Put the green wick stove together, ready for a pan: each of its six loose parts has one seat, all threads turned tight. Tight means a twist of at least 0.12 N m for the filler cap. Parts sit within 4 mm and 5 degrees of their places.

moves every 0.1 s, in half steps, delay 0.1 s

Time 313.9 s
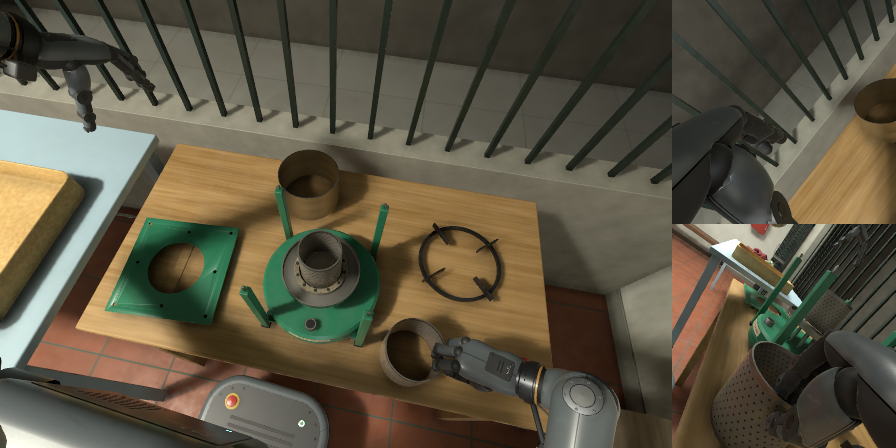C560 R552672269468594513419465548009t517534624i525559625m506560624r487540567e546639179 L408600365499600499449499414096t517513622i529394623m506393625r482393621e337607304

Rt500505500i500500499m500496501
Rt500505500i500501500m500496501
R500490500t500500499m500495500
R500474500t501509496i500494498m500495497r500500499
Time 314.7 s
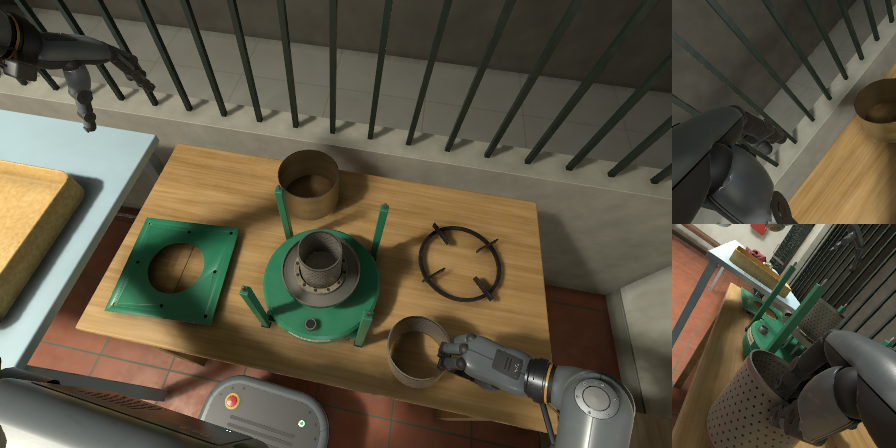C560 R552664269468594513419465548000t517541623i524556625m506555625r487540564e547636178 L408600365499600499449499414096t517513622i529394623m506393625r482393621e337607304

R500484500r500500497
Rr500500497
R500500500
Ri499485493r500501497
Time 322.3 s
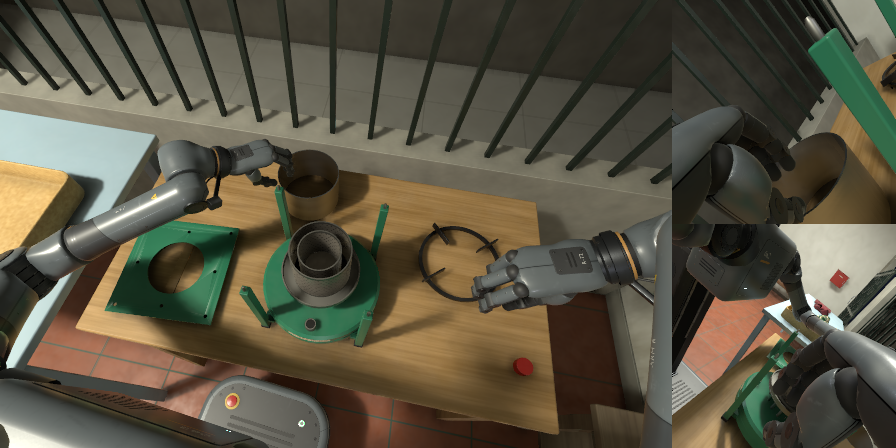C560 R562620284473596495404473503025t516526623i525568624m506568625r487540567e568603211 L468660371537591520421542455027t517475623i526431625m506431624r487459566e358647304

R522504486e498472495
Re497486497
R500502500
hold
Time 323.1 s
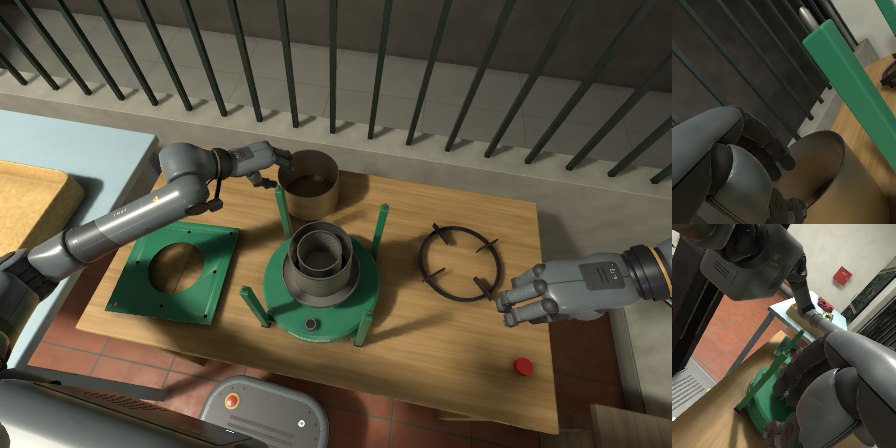C560 R568620280475597495403475503025t516526623i525568624m506568625r487540567e567597209 L468661371537591520421542455028t517476624i526431625m506431624r487459567e358647304

hold
hold
hold
L496518502500502500500
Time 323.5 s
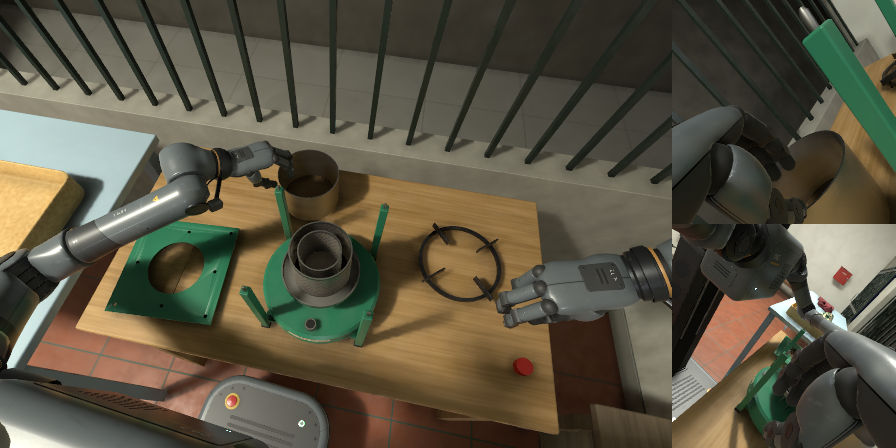C560 R568620280475597495403475503025t516526623i525568624m506568625r487540567e567598209 L468661371537591520421542455028t517476624i526431625m506431624r487459567e358647304

L495534502t500498500i500502500m500502500
L495542502t500495499r500500499
L498538501t500497500r500501500
L500532500t500496500i500501500m500501500
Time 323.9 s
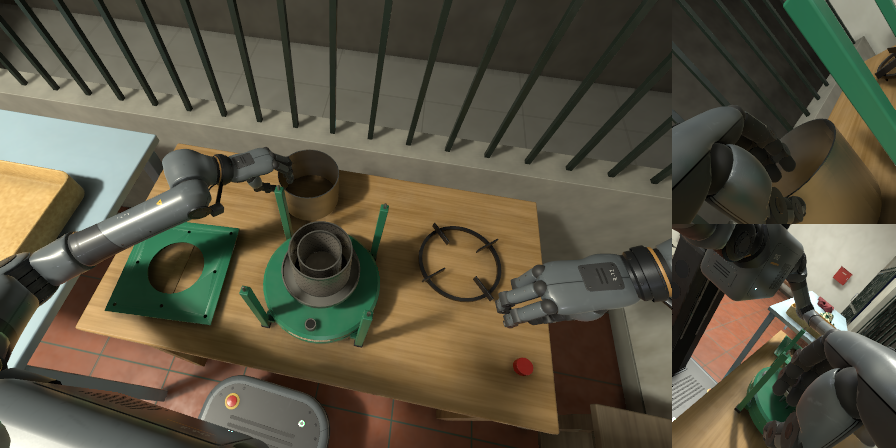C560 R568620280475597495403475503025t516526623i525568624m506568625r487540567e567598209 L467667372537591520421542456024t517473623i525433625m506433624r487459566e358649302

R500502500 L500524500t501489497i500506498m500505498r500500498
L500514500t500499500i500501500m500501500r500499500
Lt500492498i500504499m500504499r500499498
Lt499505501i500499501m500499501r500500501
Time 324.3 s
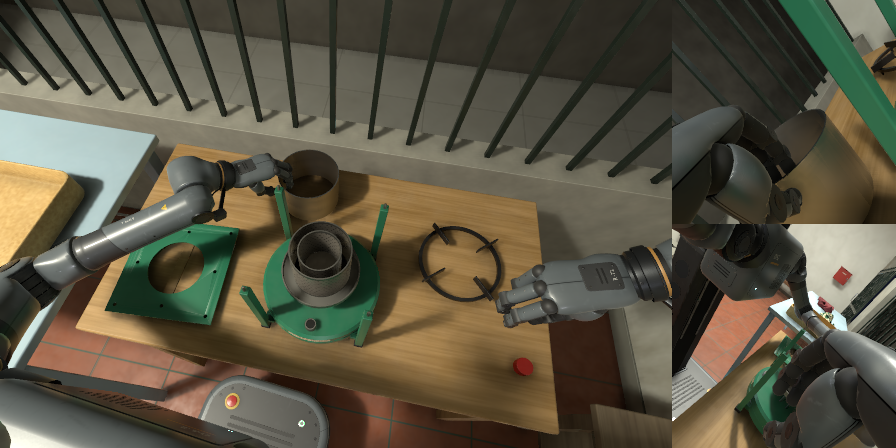C560 R568620280475597495403475503025t516526623i525568624m506568625r487540567e567598209 L467671372537591520421542456015t518467622i525436624m506435624r487459566e358650301

Lt500499500i500501500m500501500
Lt500504502i500499501m500500501
Lt500499501i500503501m500503501
Lt500498501m500504501
Lt500495500i499506500m500505500
Lt500495500i499507500m500506500
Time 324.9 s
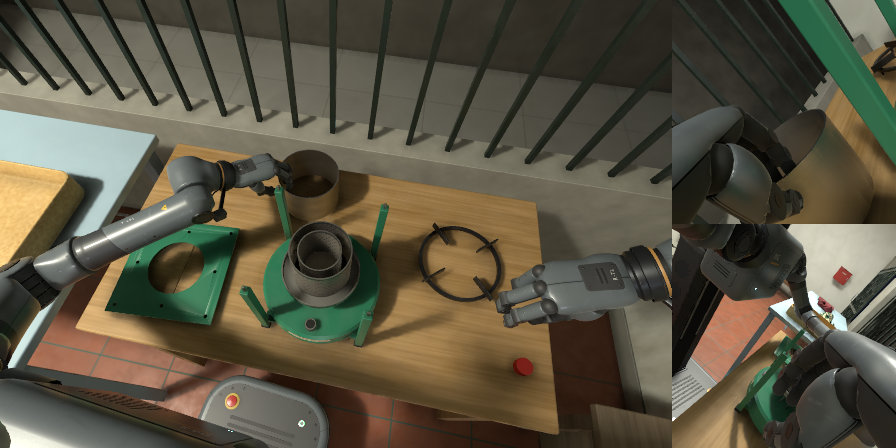C560 R568620280475597495403475503025t516526623i525568624m506568625r487540567e567598209 L467671372537591520421542456013t517467624i525438625m506438625r487460566e358650301

Lt500495500i499507500m500506500
Lt500495500i499507500m500505500
L500500500t500499499i500504499
L500488500t501488496i499508497m500505497r500500499
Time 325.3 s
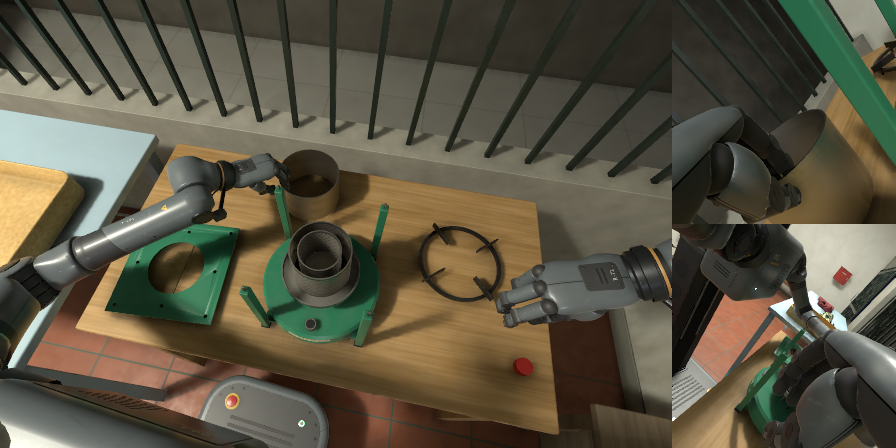C560 R568620280475597495403475503025t516526623i525568624m506568625r487540567e567598209 L467671372537591520421542456001t517463624i524445626m506445625r487460566e358650301

L499472498t503477490i499512494m500510494r500500497
L499456498t504471486i499514493m500512493
L499452498r500500497
L500456500t504473487i499516493m500513492r500500497
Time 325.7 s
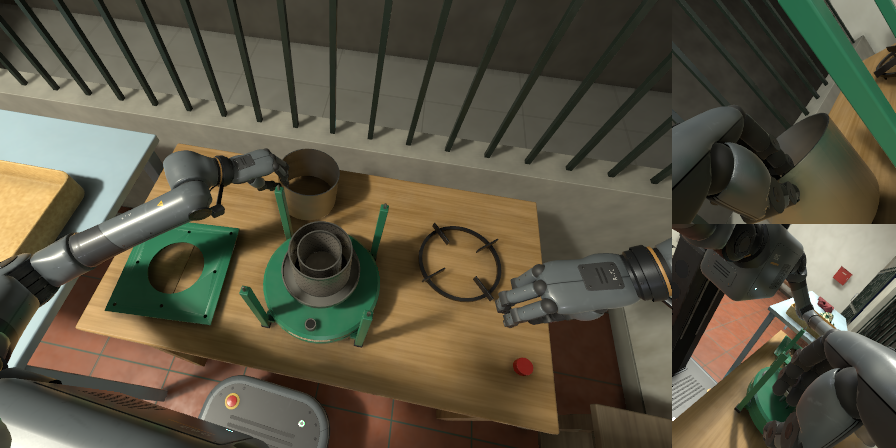C560 R568620280475597495403475503025t516526623i525568624m506568625r487540567e567598209 L467666372537591520421542456000t517460623i524446625m506446624r487460564e358648302

L500470500t504474488m500513493
L500484500r500500497
hold
Lr500499497
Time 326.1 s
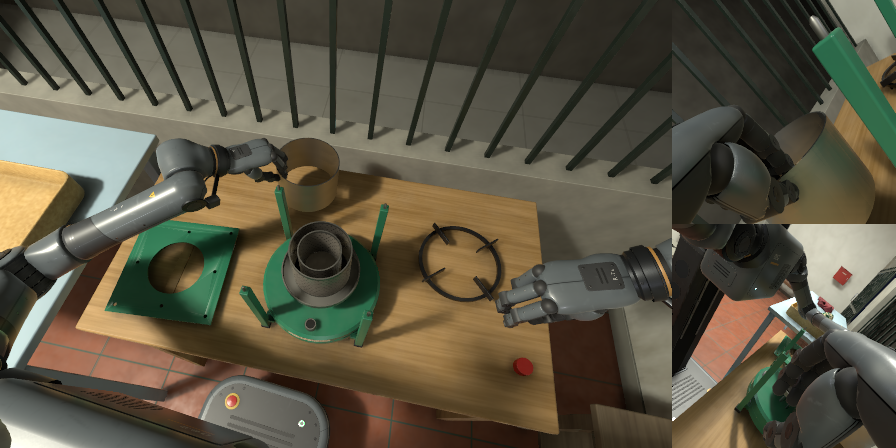C560 R568620280475597495403475503025t516526623i525568624m506568625r487540567e567598209 L467659372537591520421542455000t517460623i524446625m506446624r487460561e357646304

hold
L499496498
L503482497501504497500r500499498
L509462496501508497500
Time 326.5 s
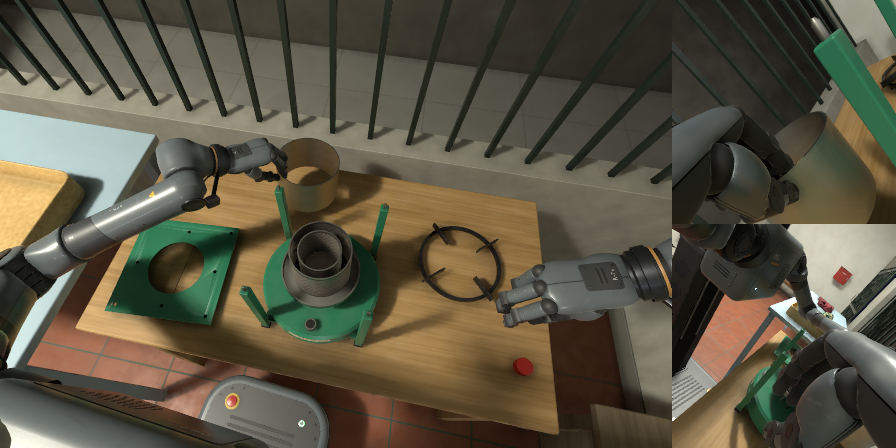C560 R568620280475597495403475503025t516526623i525568624m506568625r487540567e567598209 L467659372537591520421542456000t517460623i524446625m506446624r487459558e357646305

L516436493502512499500
L522418486502516499500
L528408480501522497500
L530404480501524497500
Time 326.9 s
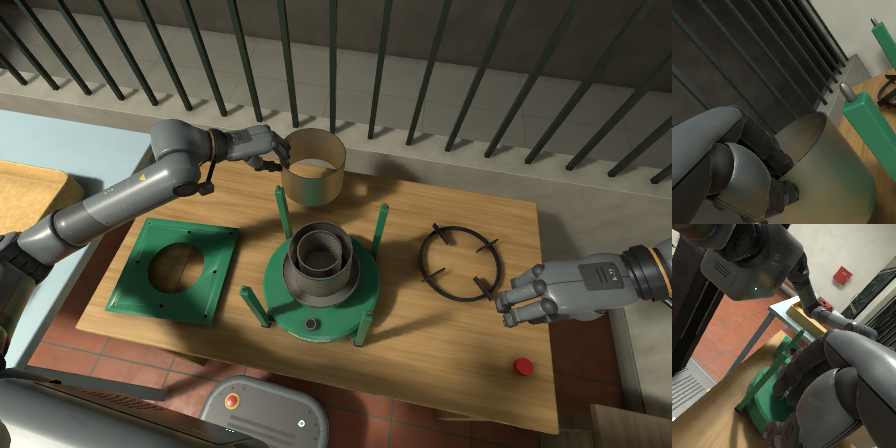C560 R568620280475597495403475503025t516526623i525568624m506568625r487540567e567598209 L471646370539590517418543463000t517460623i524446625m506446624r486458556e358639310

L531404477501528497500
L530408473501530497500
L531406471501530497500
L529408467500532496500
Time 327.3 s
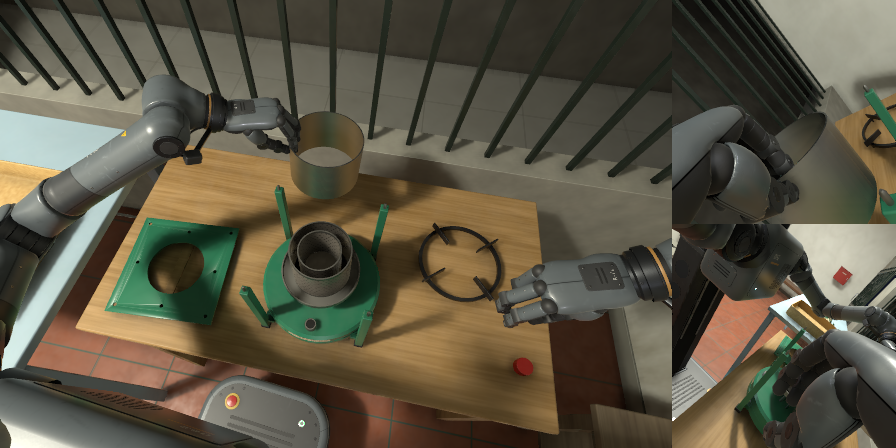C560 R568620280475597495403475503025t516526623i525568624m506568625r487540567e567598209 L478625365543590509412544481000t517460623i524447625m506446624r486458556e364629318

L528410461500534496500
L528412456500532496500
L523418445501532497500
L516430433499532498500
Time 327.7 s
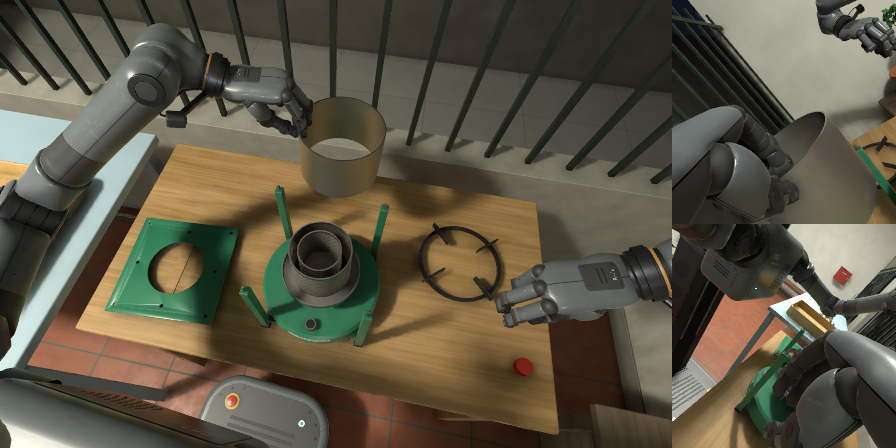C560 R568620280475597495403475503025t516526623i525568624m506568625r487540567e567598209 L484605356546589498411546502000t517460623i524447625m506446624r486458556e374620324

L501454420498532496500
L484480413500530496500e495502498
L470516415498528496500
L461544423499526498500
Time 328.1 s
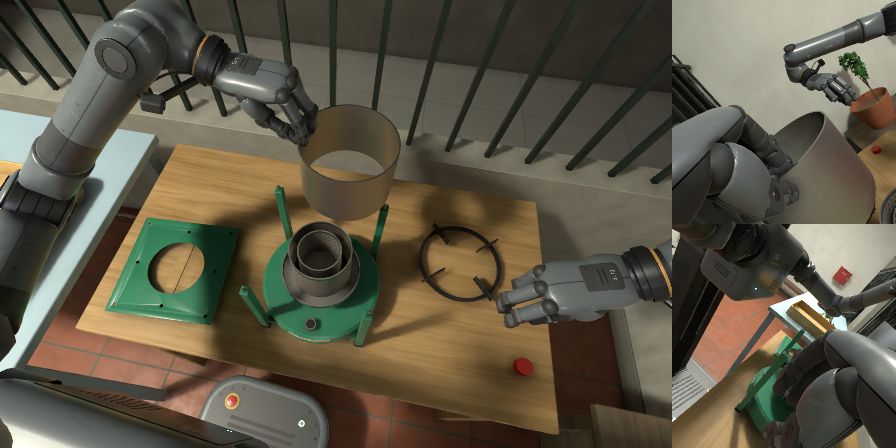C560 R568620280475597495403475503025t516526623i525568624m506568625r487540567e567597209 L485594339546588488415547523000t517460623i524447625m506446624r486458556e378617325

L457566440499522498500
L462578456499518498500
L475580474497512499500
L487578486497506499500
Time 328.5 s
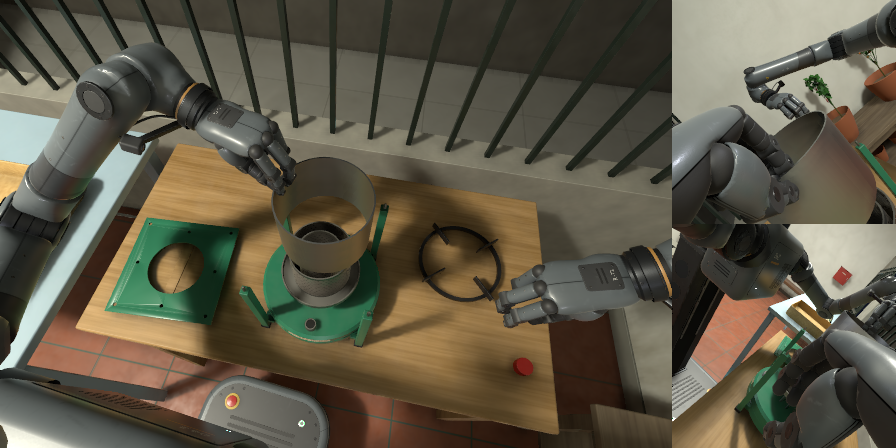C560 R568620280475597495403475503025t516526623i525568624m506568625r487540567e567597209 L477606325544588480421548537000t517460623i524447625m506446624r486458556e370627320

L496574495
L499570498
L498570501
L500568500500502500500e487522482
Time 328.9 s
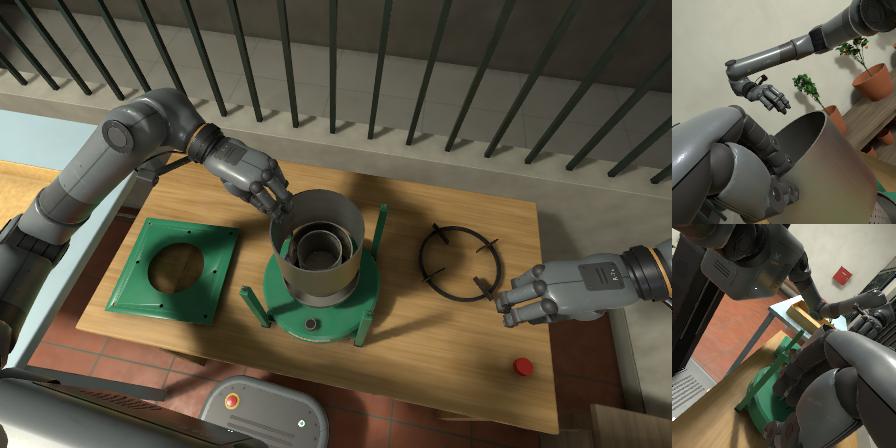C560 R568620280475597495403475503025t516526623i525568624m506568625r487540567e567597209 L475622323544587478422549539000t517460623i524447625m506446624r486458556e366636315

L500556500
L498540501500500500500
L500524500
hold
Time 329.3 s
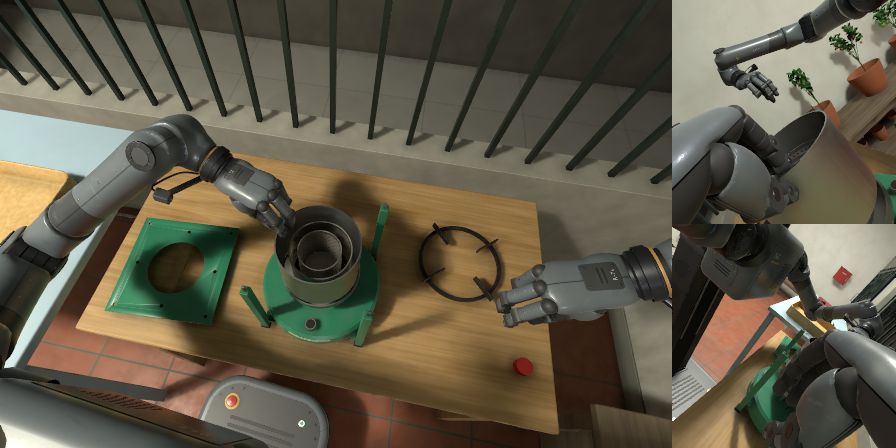C560 R568620280475597495403475503025t516526623i525568624m506568625r487540567e567597209 L475634323543587478422549540000t517460623i524447625m506446624r486458556e364641311

hold
hold
hold
L500504504
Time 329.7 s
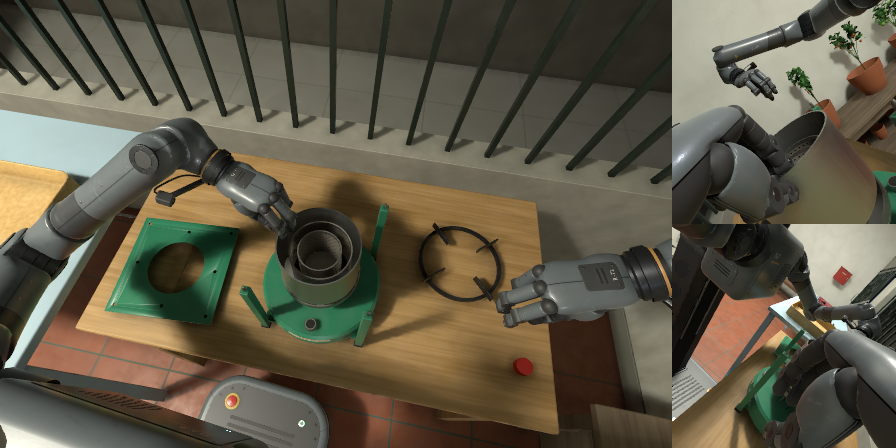C560 R568620280475597495403475503025t516526623i525568624m506568625r487540567e567597209 L475635323543587478422548540000t517460623i524447625m506446624r486458556e364641311

L500508509502500499500m500514492r500499500
L501516506
L501520502
L500522500
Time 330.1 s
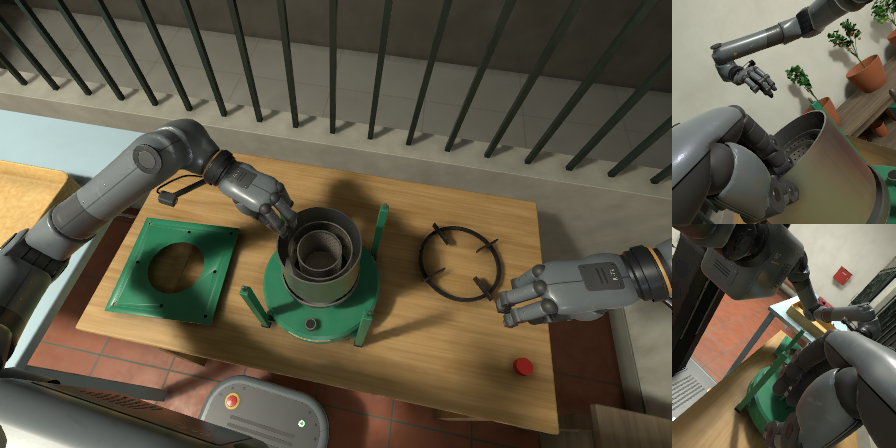C560 R568620280475597495403475503025t516526623i525568624m506568625r487540567e567597209 L475638325543588479422548540000t517460623i524447625m506446624r486457556e364641311

L498518501
L498512501
hold
hold
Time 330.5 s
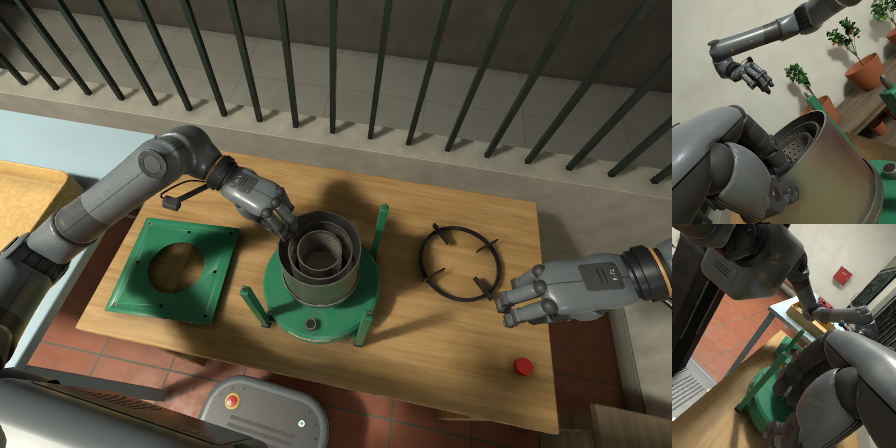C560 R568620280475597495403475503025t516526623i525568624m506568625r487540567e567597209 L475641325543588479422548540000t517460623i524447625m506446624r486457556e364643310

hold
L497500499500500500500t502487495i499508497m500507496
L496500502t500501500i500501500m500501500
L496500502i500499500m500499500
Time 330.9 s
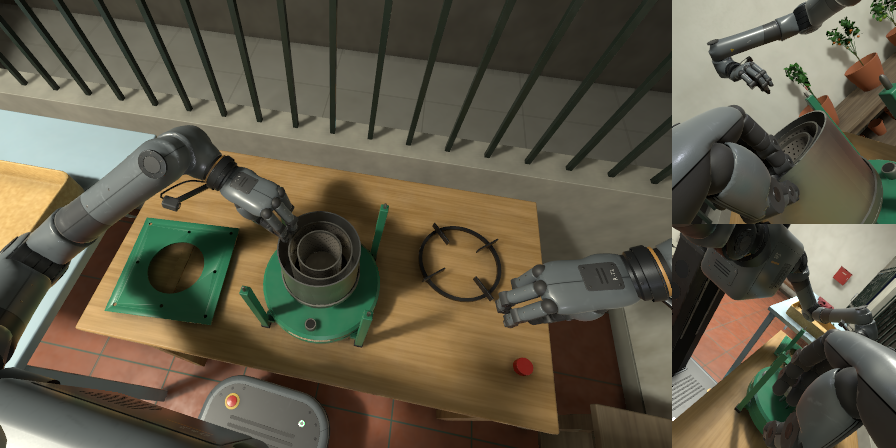C560 R568620280475597495403475503025t516526623i525568624m506568625r487540567e567597209 L475641325543588479422548540000t517460623i524446625m506446624r486457556e364643310

L496498502t500501500i500499500m500498500
L496482502t500501499i500498499m500498499
L495464502t500502499i500498499m500498499
L483454512502498504500t500505500i501494499m500495499r500502504
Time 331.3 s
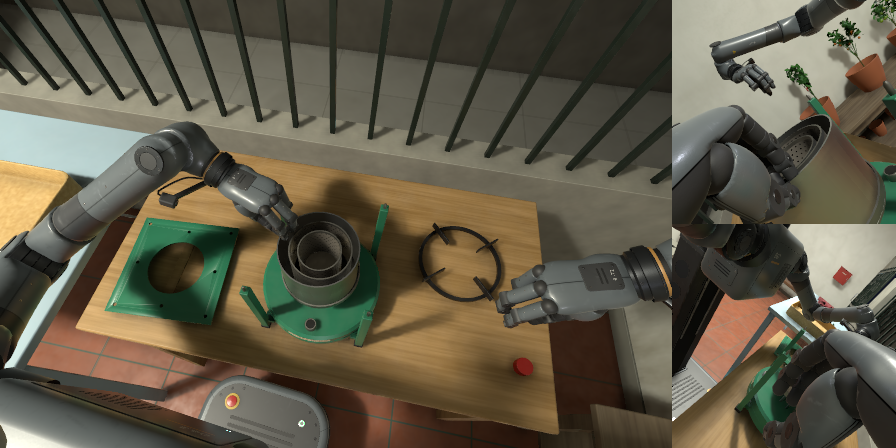C560 R568620280475597495403475503025t516526623i525568624m506568625r487540567e567597209 L475638325543588479422548540002t517462623i524444625m506443624r486457556e364642310

L469456523502496510500t500504501i500495500m500496500r500503506
L443480539507494516500t500503501r500502507
L422510551510494522500t500505501i500496501m500496501r500501506
L409528551510492526500t500508500i501493500m500493500r500500504
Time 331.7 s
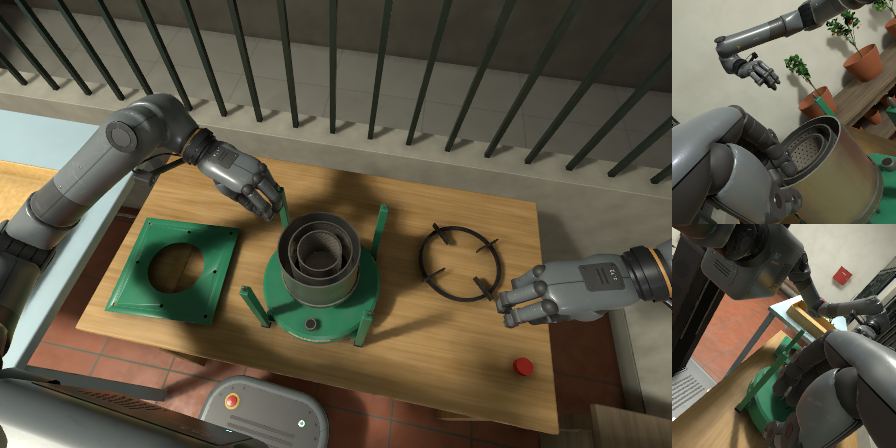C560 R568621280475597495403475503025t516526623i525568624m506568625r487540567e567597209 L465631332536592484417539539011t517467623i525439624m506439624r487460563e361636313

L406538545512490530500t500507500
L408546534513490534500m500496500r500500501
L408550525515488537500r500500501e445464477
L406552516514488540500e444462473
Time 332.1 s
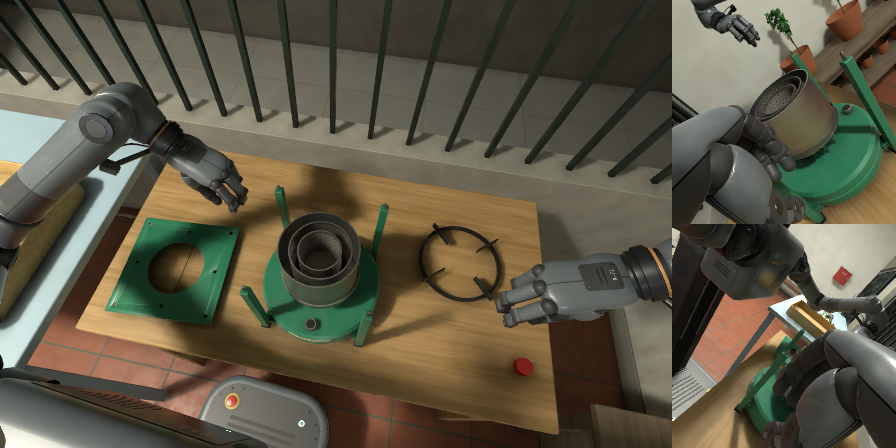C560 R568620280475597495403475503025t516526623i525568624m506568625r487540567e567597209 L444640341515599494408516535025t517474623i525432624m506432624r487460566e350630309

L405556508512488541500
L407558499511488539500
L408558491511488539500
L408560483509488540500
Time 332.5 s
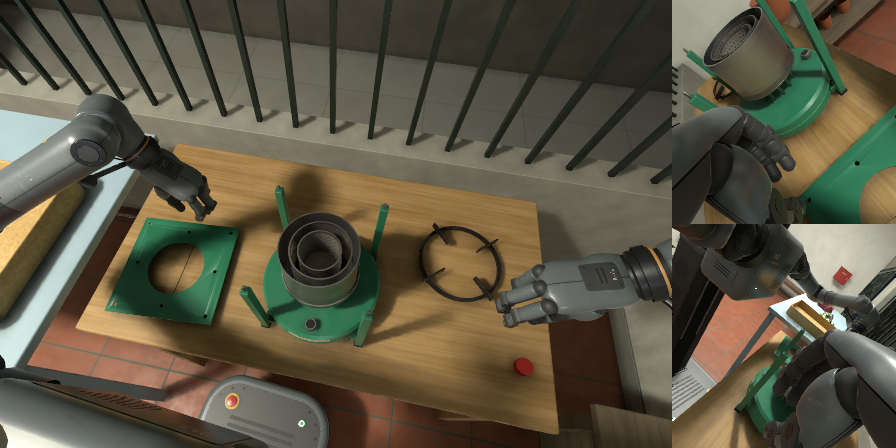C560 R568620280475597495403475503025t516526623i525568624m506568625r487540567e567597209 L422652342485599504405485526026t517474623i525432624m506432624r487460567e339623302

L410562477509488538500
L413566469507490534500
L418566465506490532500
L428566463504492527500
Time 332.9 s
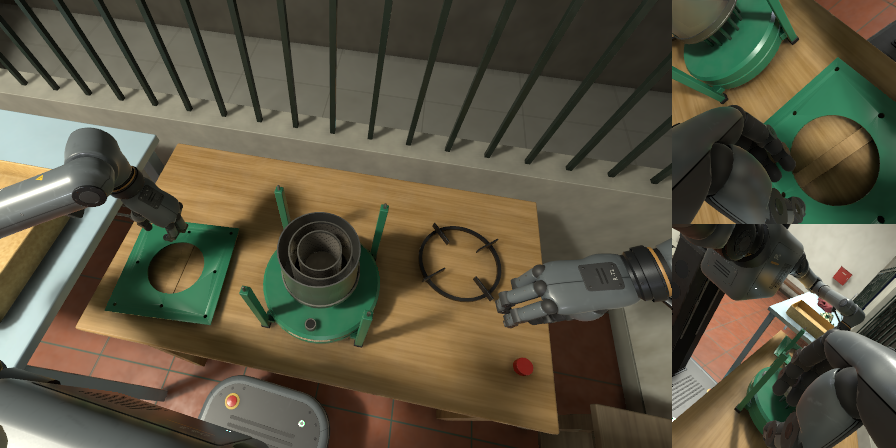C560 R568620280475597495403475503025t516526623i525568624m506568625r487540567e567597209 L402665337459591507411458517026t517474623i525432624m506432624r487460567e329617292

L442566465503494521500
L462556474502496514500
L478538486501498511500
L490522493
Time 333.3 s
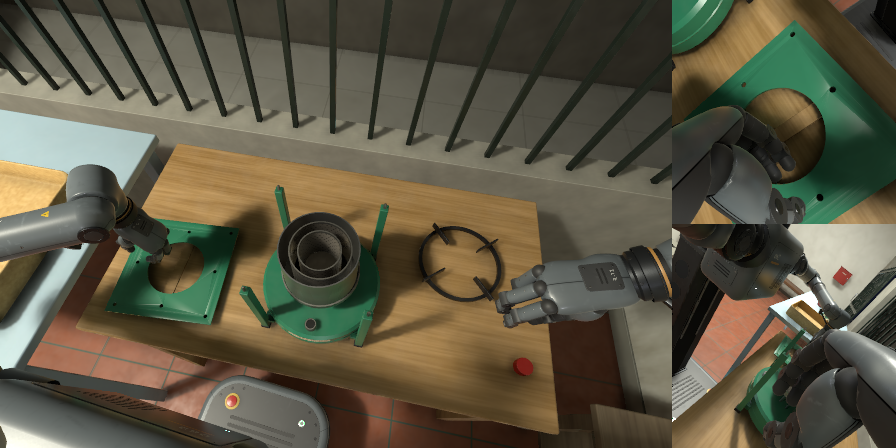C560 R568620280475597495403475503025t516526623i525568624m506568625r487540567e567597209 L390677330446584507417445512026t517474623i525432624m506432624r487460567e324612284

hold
hold
hold
L504510498500498500500
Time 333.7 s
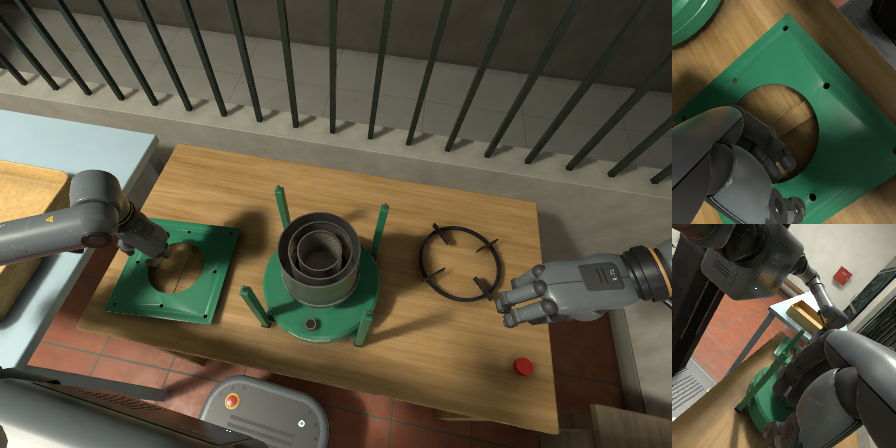C560 R568620280475597495403475503025t516526623i525568624m506568625r487540567e567597209 L389679330445583506418444512026t517474623i525432624m506432624r487460567e324613284

L505520496
L503532497
L501538497
L500536500
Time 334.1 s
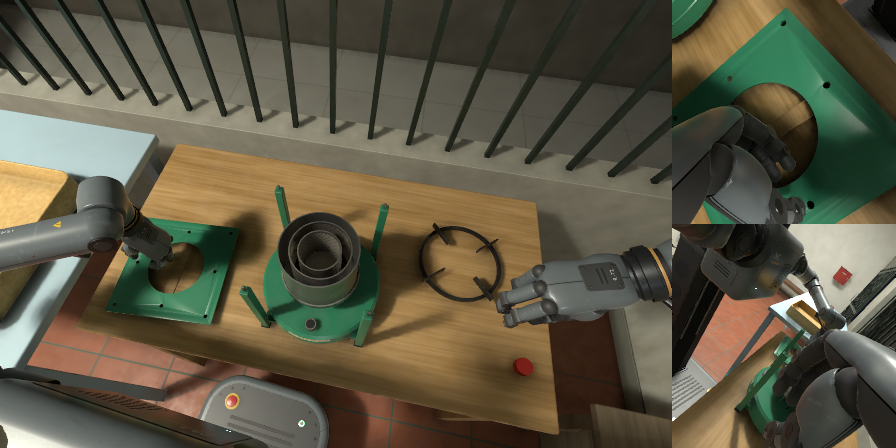C560 R568620280475597495403475503025t516526623i525568624m506568625r487540567e567597209 L390683329444583506418444511026t517474623i525432624m506432624r487460567e324615284

L500532500
L500522500
L500514500
L498508501
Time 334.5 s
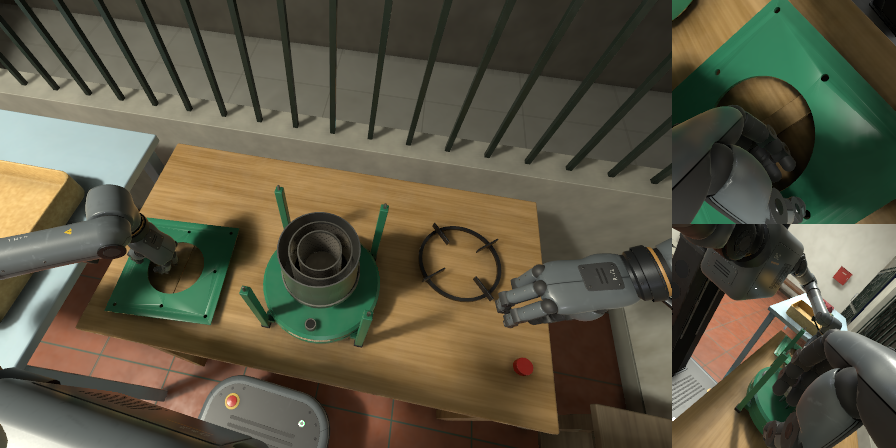C560 R568620280475597495403475503025t516526623i525568624m506568625r487540567e567597209 L390689329444583506418444512026t517474623i525432624m506432624r487460567e325619284

L494504501
L485504500
L477504502
L475502503
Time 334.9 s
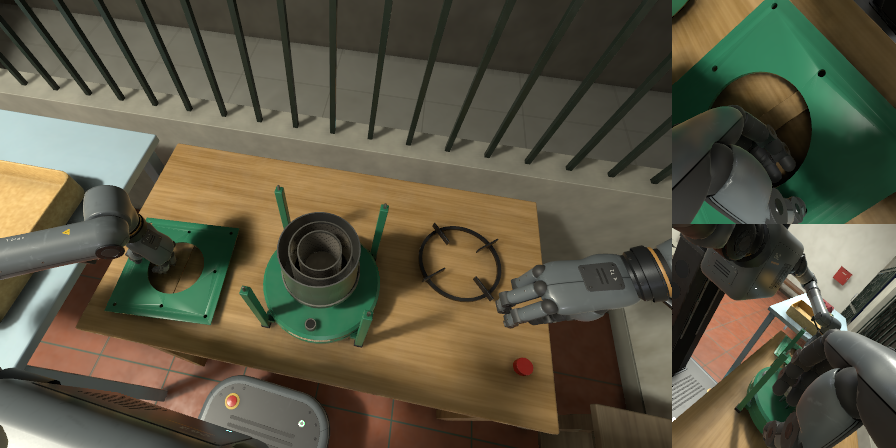C560 R568620280475597495403475503025t516526623i525568624m506568625r487540567e567597209 L388689329445583506418444511025t517474623i525432624m506433624r487460567e324618283

L477504504
L484504503
L487502501m500499500
L494498501502498504500
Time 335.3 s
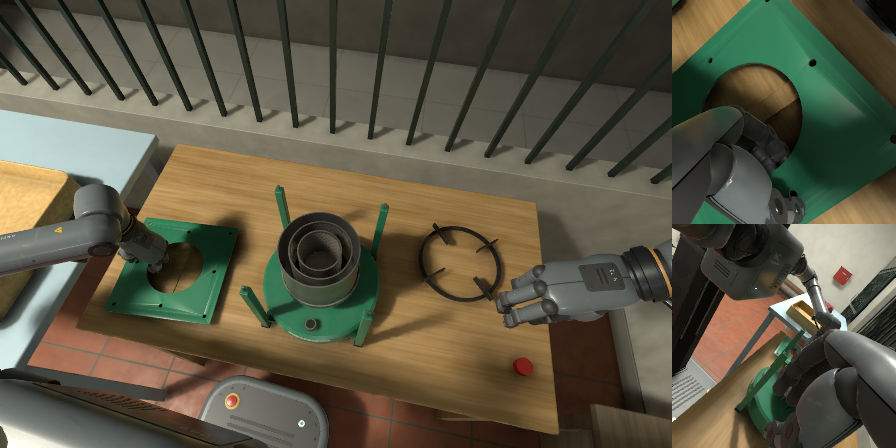C560 R568620280475597495403475503025t516526623i525568624m506568625r487540567e567597209 L384689330445583506418445512026t517474623i526431624m506432624r487460567e323615281

L498492501502498508500
L503490501501500511500i500502500
R500502500 L504490500501502513500t500498500i500501500m500499500
L505494498501500513500t500496500i500502500m500502500
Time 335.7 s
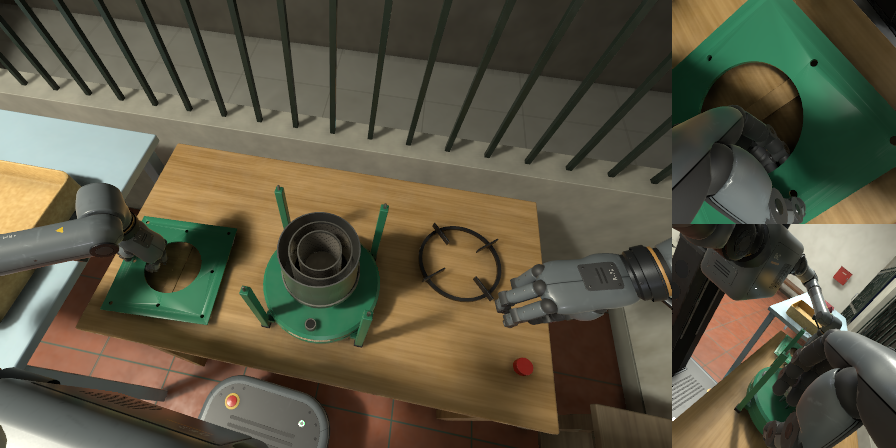C560 R568620280475597495403475503025t516526623i525568624m506568625r487540567e567597209 L384688330440580506421439511027t517474623i526430625m506431625r487460567e323615282

L505500498502500510500t501489498i500506499m500506499r500500498
L506502499502500508500t502482494i499510497m500510496r500500497
L506502499502500508500t502482494i499511497m500510496r500500497
L504502500502500510500t502485494i499509497m500509496r500500497
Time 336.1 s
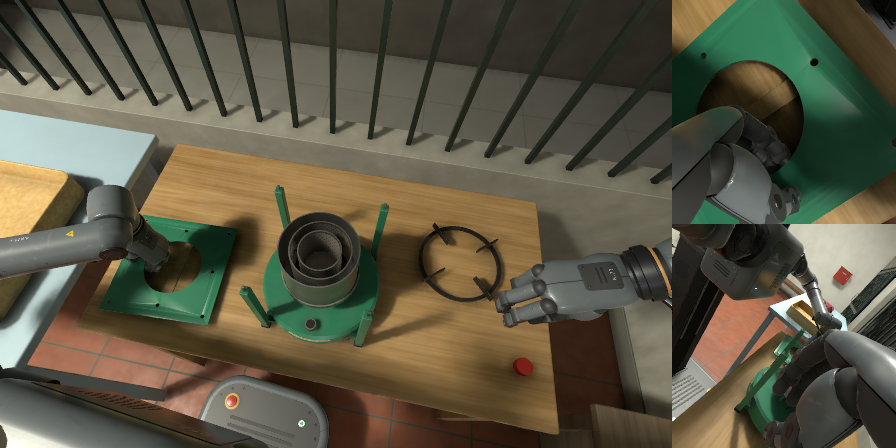C560 R568620280475597495403475503025t516526623i525568624m506568625r487540567e567597209 L384687330434575507426433510009t518461620i525436623m506436623r487460564e325618285

L504502500500500509500t502487495i499509497m500509496r500500497
L502502499500500504500t502485494i499512497m500512496r500500497
Lr500500497
Lt502484494i499512497m500512496r500500497
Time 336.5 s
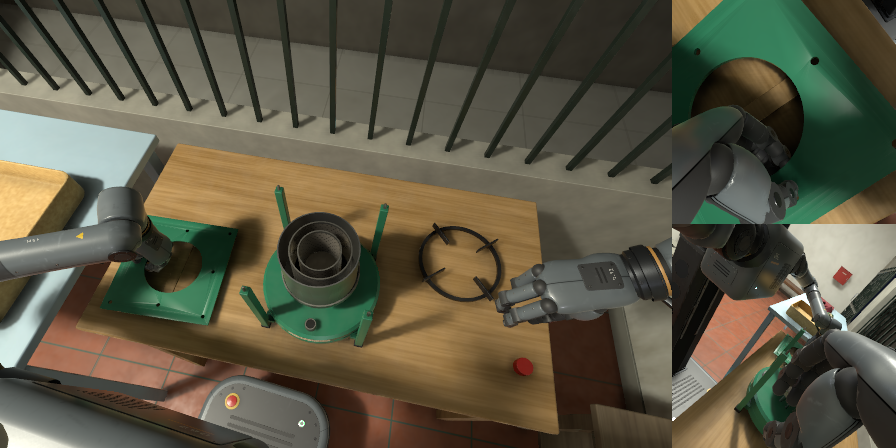C560 R568620280475597495403475503025t516526623i525568624m506568625r487540567e567597209 L385687330430571508430429510004t518459620i525438623m506438623r487460561e327621287

L502500499t502482492i499512496m500512495
Lt502481492i499513496m500513495r500499498
hold
hold
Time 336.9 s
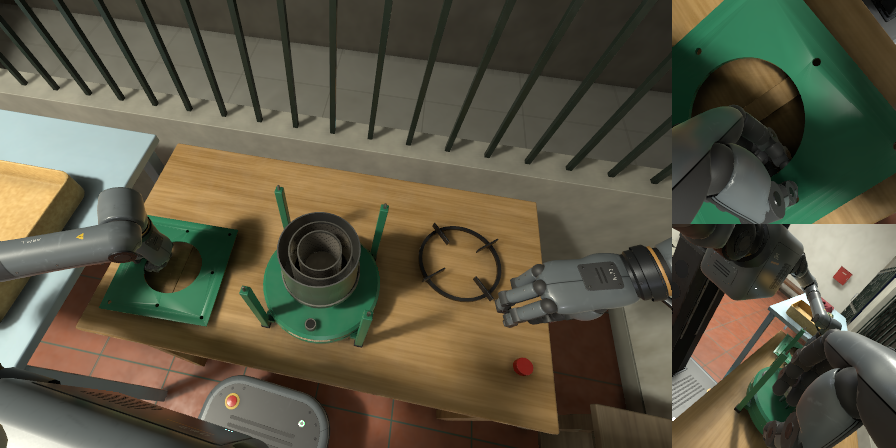C560 R568620280475597495403475503025t516526623i525568624m506568625r487540567e567597209 L385687330430571508430429510003t517459621i525438624m506439624r487459558e327621287

Lr500499499
L502486499
L502470499
L500460500
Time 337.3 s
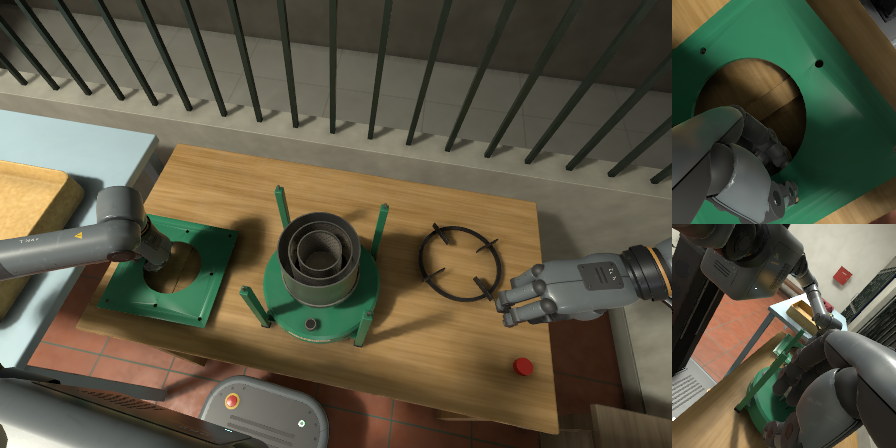C560 R568620280475597495403475503025t516526623i525568624m506568625r487540567e567597209 L385685330430571508430429510004t517459621i525438624m506439624r487458557e327621287

L500456500
L502460499
L502468499
L500482500
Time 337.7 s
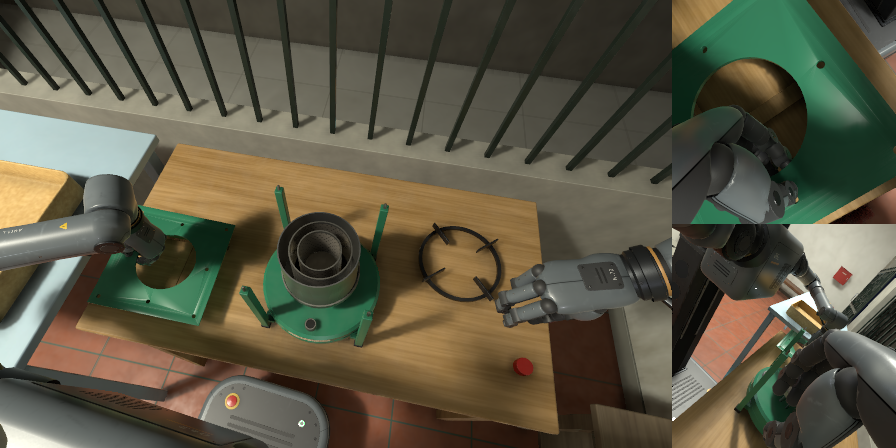C560 R568620280475597495403475503025t516526623i525568624m506568625r487540567e567597209 L385677329430571508430429510003t517459621i525438624m506440624r487458557e326616287

hold
hold
hold
L498480495499494498500
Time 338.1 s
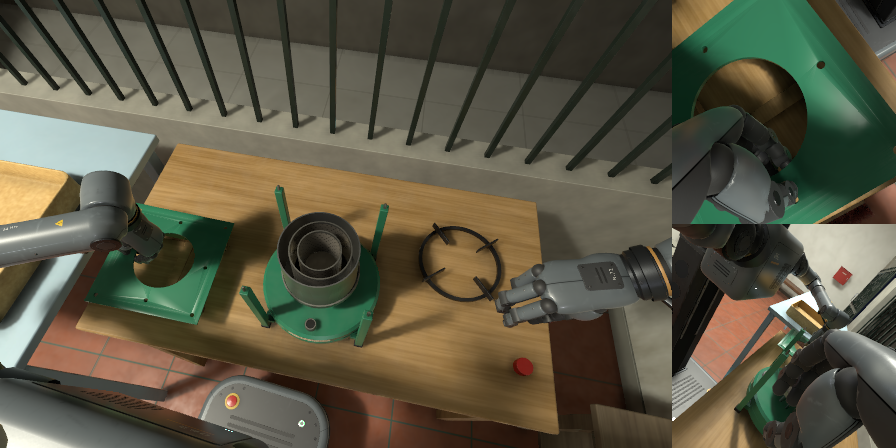C560 R568620280475597495403475503025t516526623i525568624m506568625r487540567e567597209 L385675330430571508430429510003t517459621i525438624m506440624r487458557e326615287

L495456489498486496500
L496430482498476496500
L499412474499466498500
L509404467499458498500
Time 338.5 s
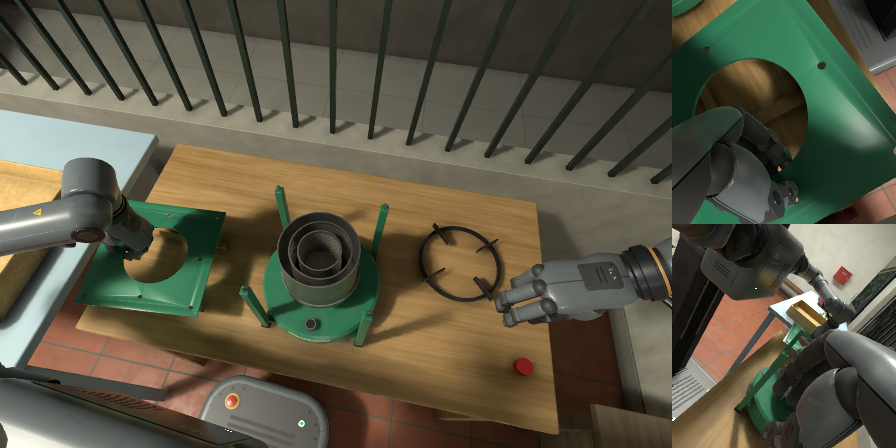C560 R568620280475597495403475503025t516526623i525568624m506568625r487540567e567597209 L384664326430571498429430501003t517458621i525437624m506440624r487458557e325609286

L521404464498450496500
L537408461498444496500
L549414458498440496500
L559424460498440496500t504482492i499515495m500513493r500499500e515490528
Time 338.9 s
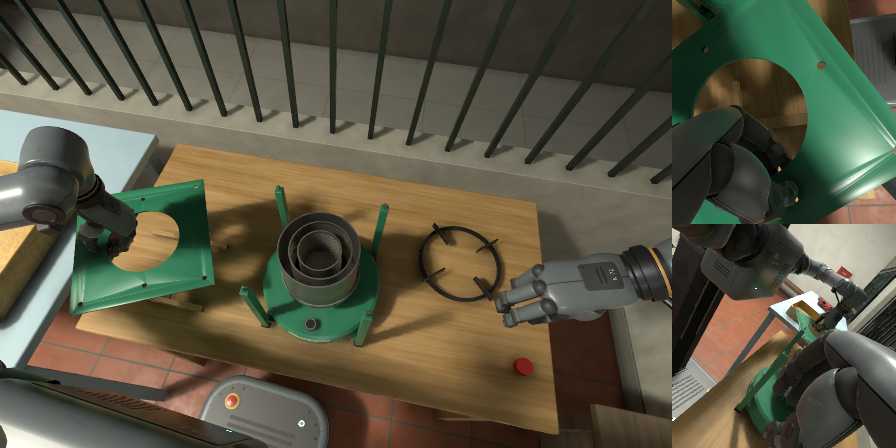C560 R568620280475597495403475503025t516526623i525568624m506568625r487540567e567597209 L390643317436571472433430474003t517458621i525437624m506440624r487458557e325599285

L567432463499440498500e521482537
L576440463501438497500e530486546
L582448463500438496500e533492549
L587454465500442496500e539486552
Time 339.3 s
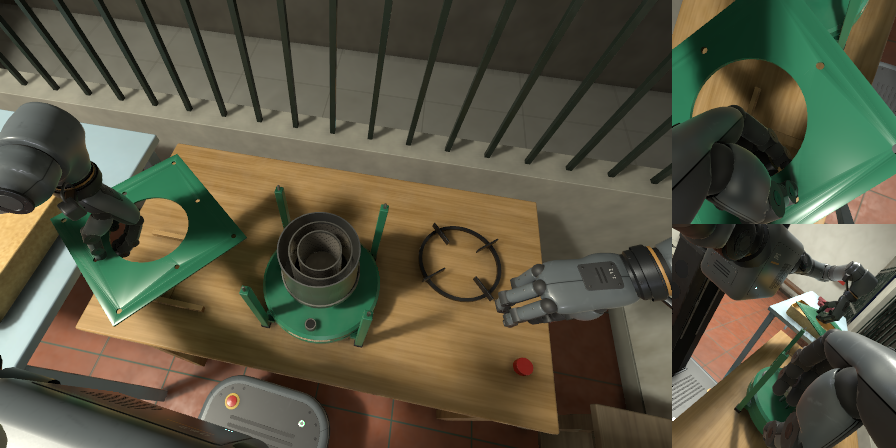C560 R568620280475597495403475503025t516526623i525568624m506568625r487540567e567597209 L405629308454572447451430447003t517459621i525438624m506440624r486457557e329596293

L591460467501444497500e548484557
L595466467501448497500
L598470468501452497500
L599474472501460497500e574470556
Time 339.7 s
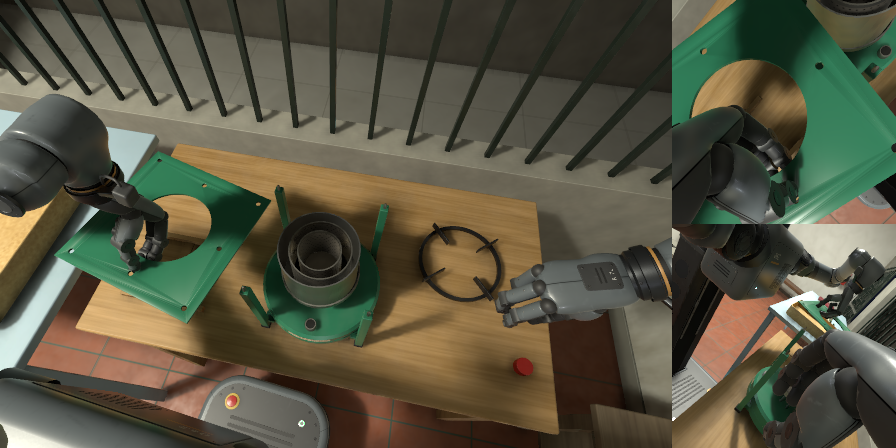C560 R568620280475597495403475503025t516526623i525568624m506568625r487540567e567597209 L426621301479572434475431432003t518459621i525438625m506440624r486457557e340594306

L603480475503468497500e583464552
L606486478503480497500
L607492480
L610498485
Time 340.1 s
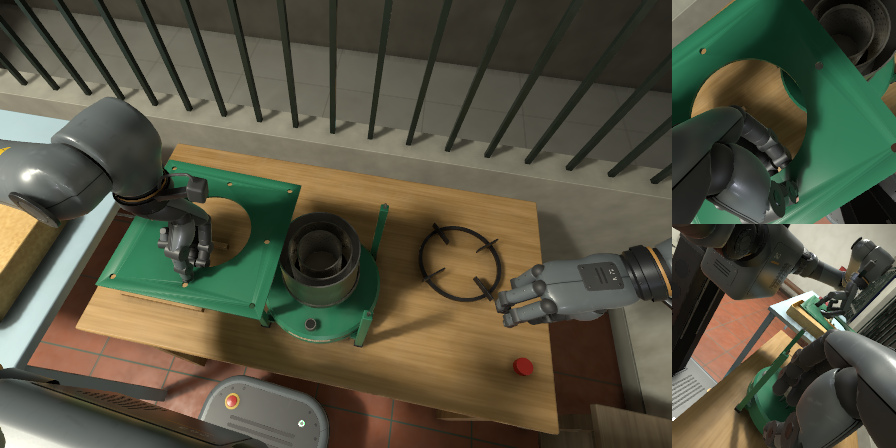C560 R568620280475597495403475503025t516526623i525568624m506568625r487540567e567597209 L449617295492572431489431429003t518459621i525438625m506440624r486457557e359589319

L610504489
L609510494
L606518500
L596530509
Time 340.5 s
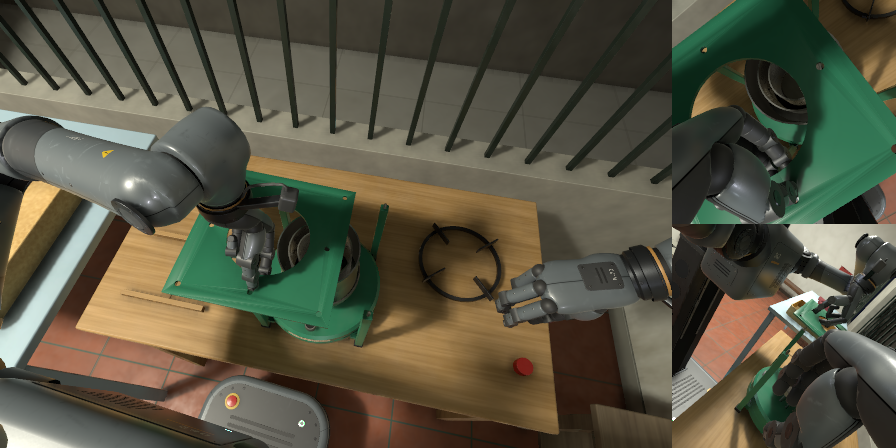C560 R568620280475597495403475503025t516526623i525568624m506568625r487540567e567597209 L473619293492572431489431429003t518459621i525438625m506440624r486457557e383588326

L584542516
L558542517
L530534513
L510520508
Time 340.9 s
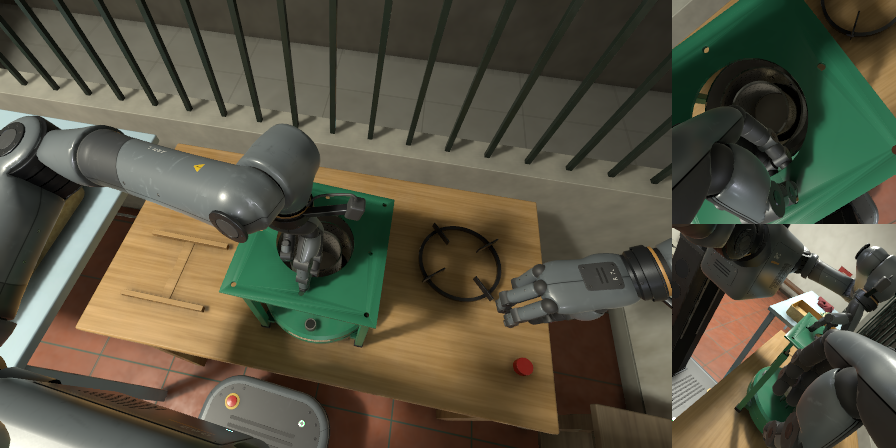C560 R568621280475597495403475503025t516526623i525568624m506568625r487540567e567597209 L489627296492572431489431429003t517459621i525437625m506440624r486457557e399590326

hold
hold
hold
L498504505504500494500
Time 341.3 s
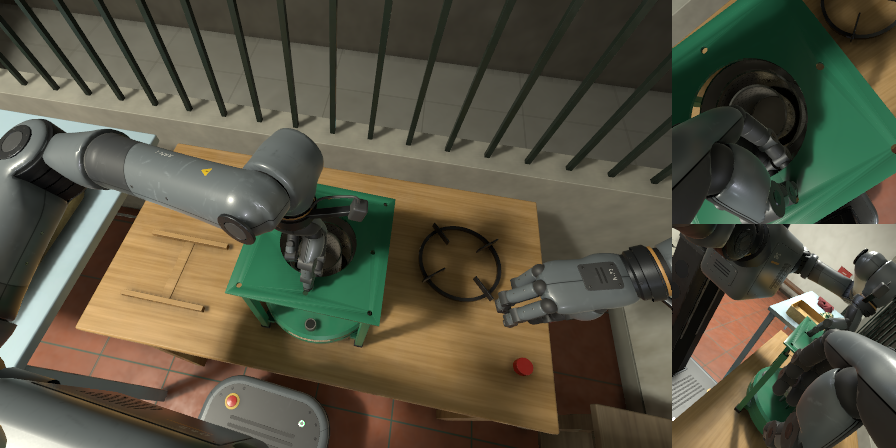C560 R568620280475597495403475503025t516526623i525568624m506568625r487540567e567597209 L489628296493572431488431429003t518459621i525437625m506440624r486457557e400592326

L497508508506500489500
L496506506
L499504503
L500508500
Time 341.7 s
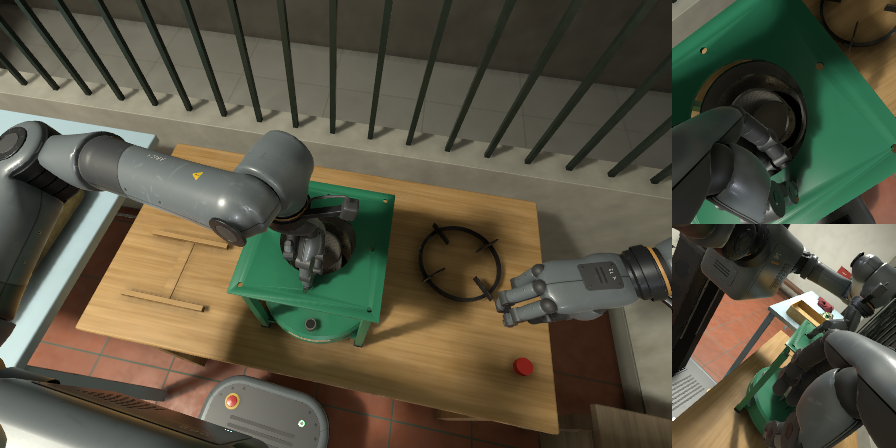C560 R568620280475597495403475503025t516526623i525568624m506568625r487540567e567597209 L489630298497574432485433428003t518459621i525437625m506440624r486457557e397593327

L500514500
L500518500
L498516501
hold
